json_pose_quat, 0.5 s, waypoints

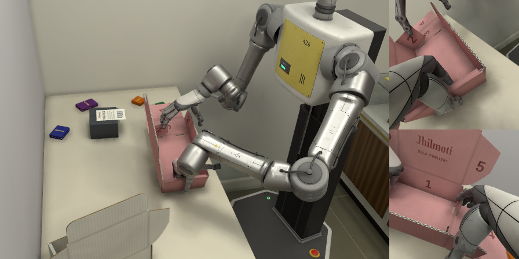R 497 -122 125, 10 0 -99, 98 -18 10, 104, tips 8 -21 127, 25 125 127, 6 124 129, -12 124 125. L 572 80 24, -1 0 -100, 17 99 0, 1, tips 16 -37 134, 18 -58 132, 7 -49 68, -11 -47 60. Base. Camera 1066 1034 1037, -39 -72 -58, -90 43 7
{"right": {"position": [0.497, -0.122, 0.125], "rotation": [0.033, 0.768, 0.638, 0.041], "gripper": 0.104, "thumb": [0.008, -0.021, 0.127], "index": [0.025, 0.125, 0.127], "middle": [0.006, 0.124, 0.129], "ring": [-0.012, 0.124, 0.125]}, "left": {"position": [0.572, 0.080, 0.024], "rotation": [0.004, -0.086, -0.996, 0.000], "gripper": 0.001, "thumb": [0.016, -0.037, 0.134], "index": [0.018, -0.058, 0.132], "middle": [0.007, -0.049, 0.068], "ring": [-0.011, -0.047, 0.060]}, "base": [0.000, 0.000, 0.000]}

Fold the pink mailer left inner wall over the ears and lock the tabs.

{"right": {"position": [0.495, -0.124, 0.133], "rotation": [0.028, 0.734, 0.677, 0.032], "thumb": [0.007, -0.021, 0.126], "index": [0.025, 0.126, 0.128], "middle": [0.008, 0.121, 0.129]}, "left": {"position": [0.572, 0.080, 0.020], "rotation": [0.005, -0.083, -0.997, 0.002], "gripper": 0.000, "thumb": [0.017, -0.048, 0.130], "index": [0.019, -0.054, 0.131]}}
